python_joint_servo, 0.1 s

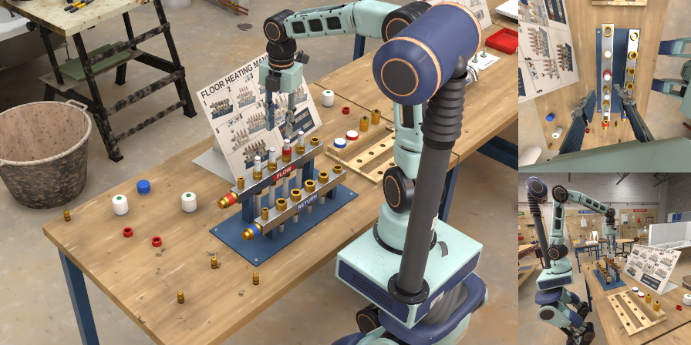R joints 26 9 29 106 -4 67 79, 447 6 263, 0 0 -100, -96 -28 0, 41. Torso joints 323. Base. Camera -569 1048 1253, 57 -54 -62, -69 -72 0
arm.servo_j([0.446, 0.152, 0.509, 1.843, -0.078, 1.168, 1.375])
arm.gripper.move(0.041)
torso.move(0.323)
base.move(0.000, 0.000, 0.000)

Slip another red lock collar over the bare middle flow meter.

arm.servo_j([0.344, 0.204, 0.550, 1.777, -0.112, 1.193, 1.462])
